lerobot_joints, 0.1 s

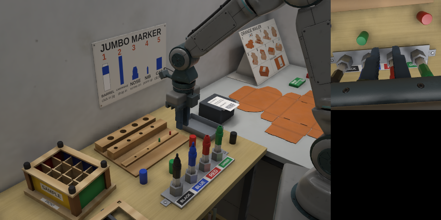R joints 24 20 13 114 -6 47 10, 489 -98 143, 0 0 -100, -30 -95 0, 19. Torso joints 512. Camera 204 667 652, 36 -79 -49, -91 -41 0
{"j1.pos": 24.1, "j2.pos": 19.8, "j3.pos": 13.2, "j4.pos": 114.3, "j5.pos": -5.8, "j6.pos": 46.8, "j7.pos": 9.9, "grip.pos": 17, "t1.pos": 511.7}

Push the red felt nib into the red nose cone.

{"j1.pos": 25.8, "j2.pos": 27.6, "j3.pos": 11.4, "j4.pos": 107.8, "j5.pos": -7.3, "j6.pos": 45.2, "j7.pos": 7.1, "grip.pos": 17, "t1.pos": 511.7}
